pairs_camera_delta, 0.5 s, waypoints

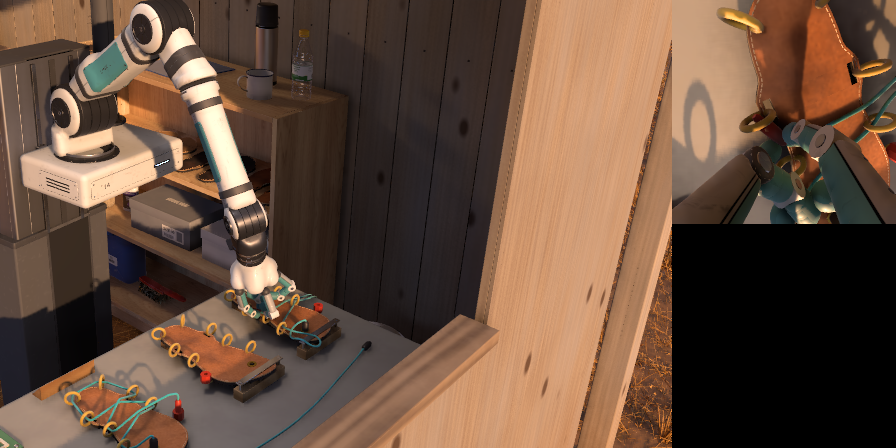R -165 182 1761, 4 76 65, 93 21 -31, 37, tips 0 25 106, 12 -4 149, 16 22 108, -16 22 108, -10 -3 148. Base. Camera 975, 7 -90 -43

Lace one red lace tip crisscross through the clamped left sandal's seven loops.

position x=-13 y=+3 z=-4 rotation rx=+8.3 ry=+15.6 rz=+2.9 grip=-1 thumb thumb_x=+0 thumb_y=-1 thumb_z=+1 index index_x=-6 index_y=+1 index_z=-2 middle middle_x=+0 middle_y=-1 middle_z=+0 ring ring_x=+0 ring_y=+0 ring_z=+0 little little_x=+6 little_y=+1 little_z=-3 | base forward=+1 left=+0 turn_left=+0.0
